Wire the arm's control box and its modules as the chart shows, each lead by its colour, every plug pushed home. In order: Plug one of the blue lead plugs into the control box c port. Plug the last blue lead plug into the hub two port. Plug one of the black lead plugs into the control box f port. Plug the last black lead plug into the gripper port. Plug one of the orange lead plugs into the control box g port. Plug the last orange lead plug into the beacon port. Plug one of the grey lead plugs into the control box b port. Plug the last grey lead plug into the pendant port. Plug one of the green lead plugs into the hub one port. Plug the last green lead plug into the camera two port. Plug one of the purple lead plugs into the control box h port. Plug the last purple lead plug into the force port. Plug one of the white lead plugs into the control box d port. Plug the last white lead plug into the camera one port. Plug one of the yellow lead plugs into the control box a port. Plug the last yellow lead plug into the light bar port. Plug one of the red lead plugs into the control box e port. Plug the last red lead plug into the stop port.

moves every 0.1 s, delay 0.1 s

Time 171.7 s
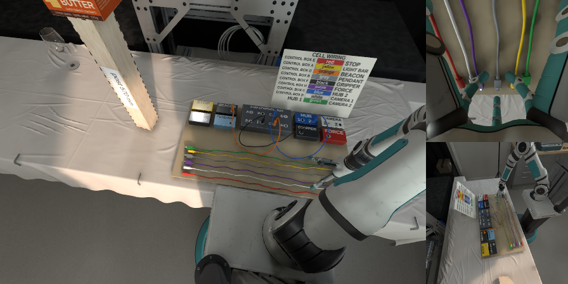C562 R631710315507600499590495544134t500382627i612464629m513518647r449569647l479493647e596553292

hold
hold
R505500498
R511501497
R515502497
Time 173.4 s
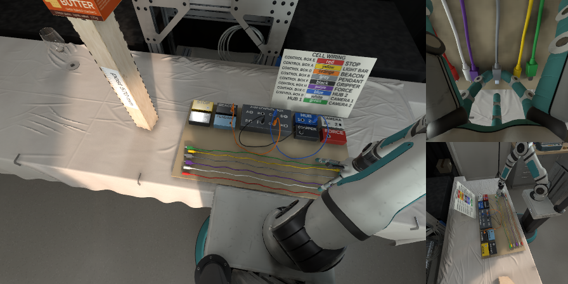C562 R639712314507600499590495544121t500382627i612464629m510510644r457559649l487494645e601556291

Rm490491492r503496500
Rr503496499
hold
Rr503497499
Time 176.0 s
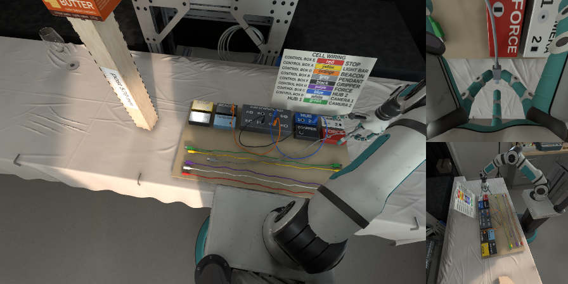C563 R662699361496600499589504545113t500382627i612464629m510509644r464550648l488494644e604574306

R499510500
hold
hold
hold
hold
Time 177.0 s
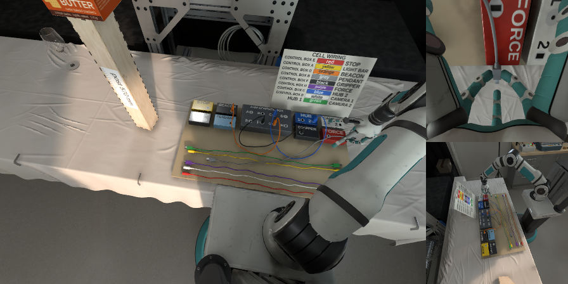C563 R662704361497600501589503545113t500382627i612464629m510509644r464550648l488494644e606576307

R498507499
R496508500
R495507500
R494505500
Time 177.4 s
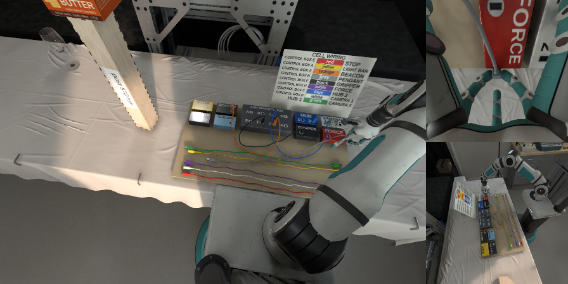C563 R661707361496600501589503545113t500382627i612464629m509509644r464550648l488494644e606578308

R493504500
hold
R497498498500499500500
R500488492500492499500
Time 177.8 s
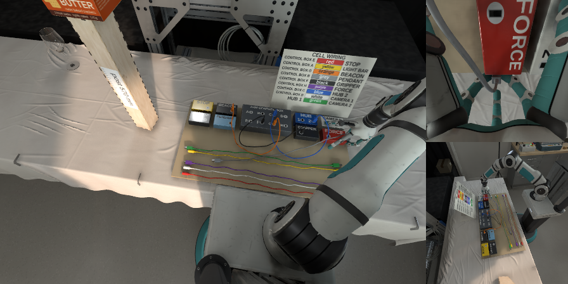C563 R660709361497600501589503545113t500382627i612464629m508510644r464550648l487495644e606579308

R503480485500483497500
R500483480500468495500
R495493479501456494500
R493498481502453493500
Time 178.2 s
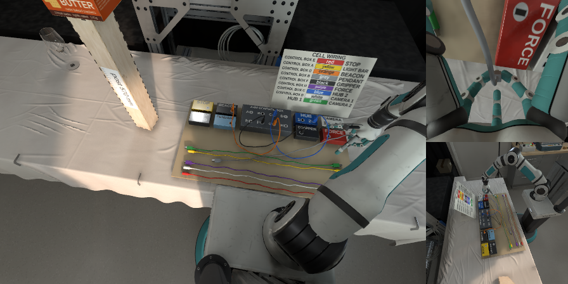C563 R660703355501600501569498573113t500382627i612464629m509510644r464550648l487494644e604570304

R493499482503455494500
R492499486502456495500
R491500492502456497500
R489501497501457499500
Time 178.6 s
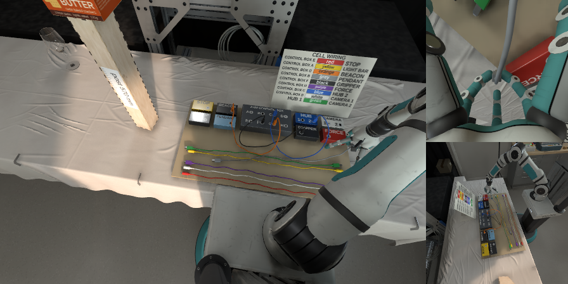C562 R657703349507599508508492599113t500382627i612464629m509510644r464550648l487494644e602564300

R488501501501460500500
R489500505500467500500
R494499506500481500500
R499498507499494500500
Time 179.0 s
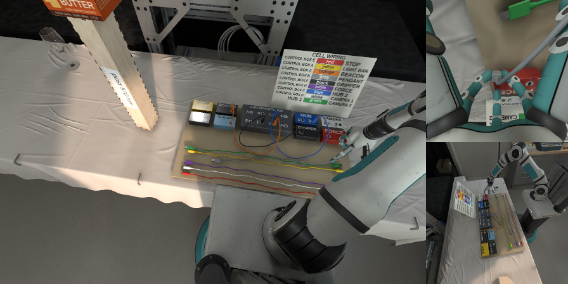C562 R653704350502599511460491591113t500382627i612464629m509510644r464550648l487494644e602564300

R501496507497500501500
R501494508495500501500
R501494508496500500500
R501494509
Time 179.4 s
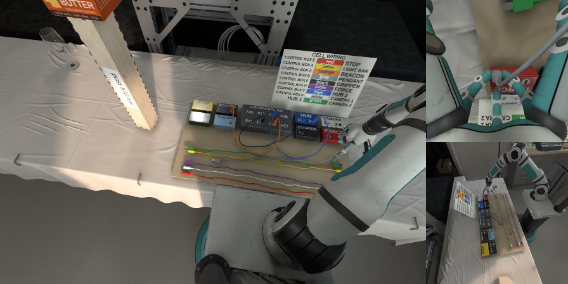C562 R653703353501600507455494589113t500382627i612464629m510509644r464550648l488494644e601565302

R501495508
R501496507
hold
hold
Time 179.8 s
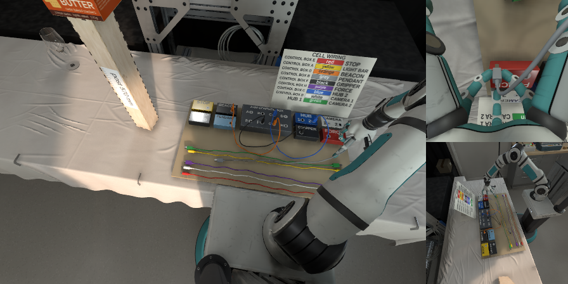C562 R654701356501600505455496589113t500382627i612464630m511508644r464550648l489493644e601566304

R499497497
R498491496
R495474498
R491458501
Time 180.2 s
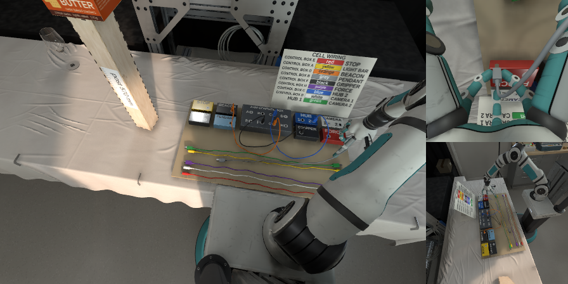C563 R654700356501600505455496589113t500382627i612464630m510509644r464550648l489493644e600565303

R487446504
R481446507499500501500
R468455513
R456470518498500501500
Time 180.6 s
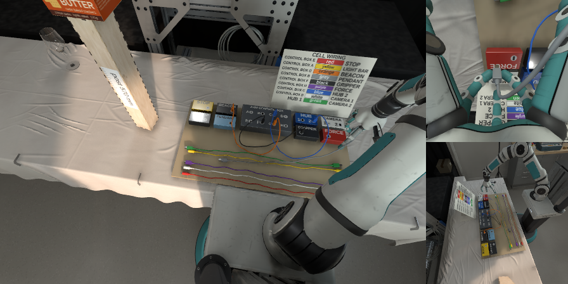C562 R647677359501600505456496590113t500382627i612464630m510509644r464550648l488493644e588551297

R448484521
R444494523498500501500
R443499523
R443499524499500500500
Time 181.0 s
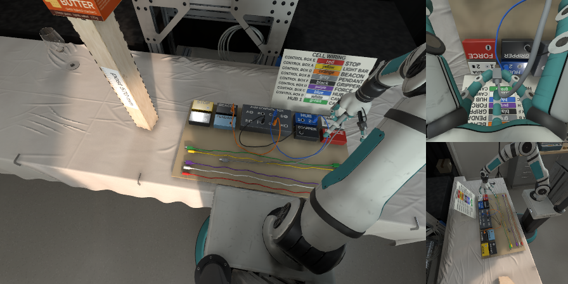C563 R625671368501600502456498590113t500382627i612464630m510509644r464550648l488493644e577547299

R443499523499500501500
R443499524498500501500
R444499524
R444500523499500501500
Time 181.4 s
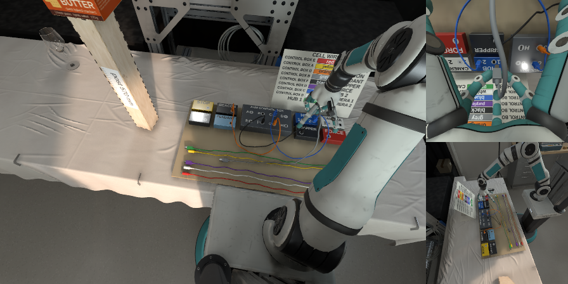C563 R604671377501600500456500590113t500382627i612464630m510509644r464550648l488493644e570547303

R444501522499500501500
R445505523499499501500
R448514522499499501500
R454526519499500501500
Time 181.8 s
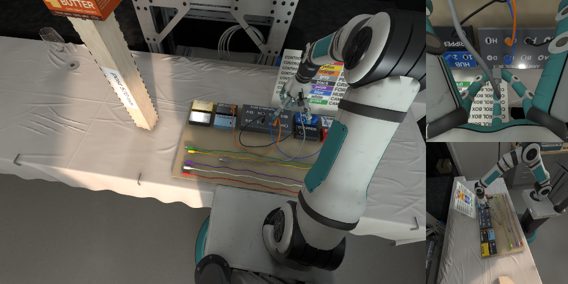C563 R580672388501600498456502590113t500382627i612464630m510509644r464550648l488493644e561549309

R464535515
R475536510500500501500
R485528506
R492516503
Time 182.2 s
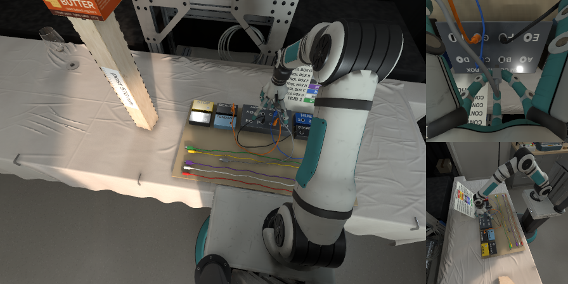C563 R564686394500600497456503590113t500382627i612464630m510509644r464550648l488493644e555557319

R497506500
hold
hold
hold
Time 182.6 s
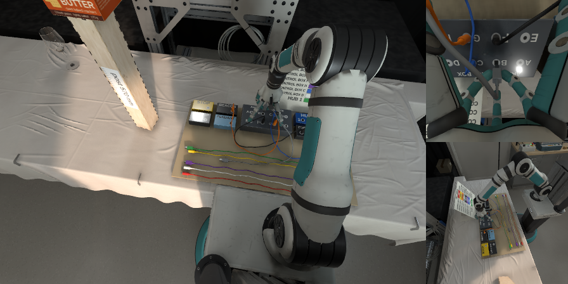C563 R561690395500600497455503589113t500382627i612464630m510509644r464550648l488493644e554560321

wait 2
R502499499
hold
R502499498
hold
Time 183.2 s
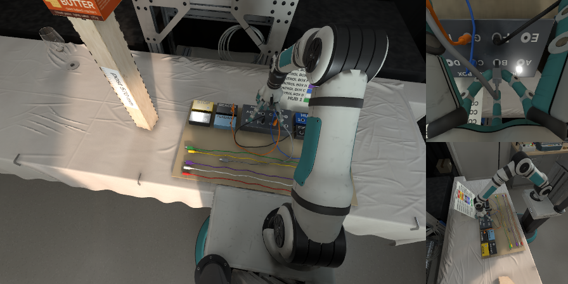C563 R561690395499600497455502589113t500382627i612464630m510509644r464550648l488493644e555560321

R501499499
hold
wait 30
R500504498505501499500
R500509497509501499500
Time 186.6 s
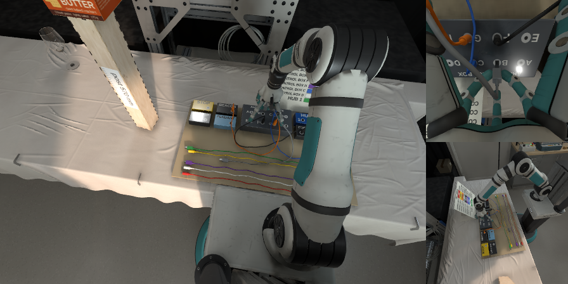C563 R561691395500600499456501590113t500382627i612464629m510509644r464550648l488493644e555559320

R500511497511501499500
R501510498511502498500
R500508499507501499500
R500504501503500500500
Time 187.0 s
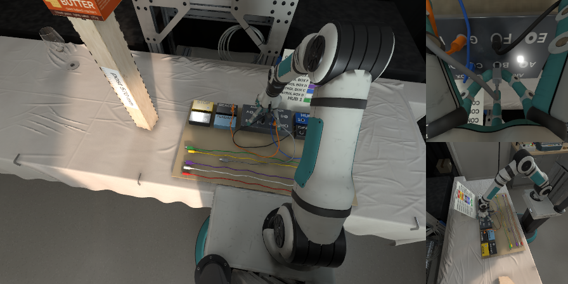C563 R561695395502599512457490590113t500381627i612464629m510509644r464550648l488493644e554558319

R501503502
R502503501
R501503499
R501503499
